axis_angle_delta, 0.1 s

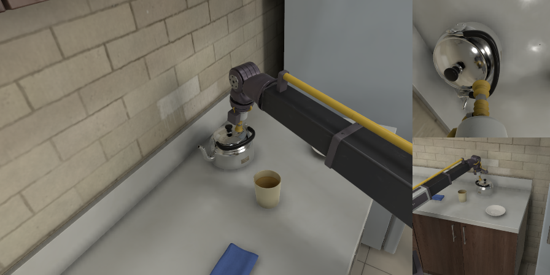R 385 -799 1040, 10 -24 -97, -56 79 -25, 40. Camera 535 -63 1540, -5 -82 -57, -98 16 -14

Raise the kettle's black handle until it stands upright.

position: -1.3 3.2 -1.4; rotation: -0.92 -0.39 0.00 9.2
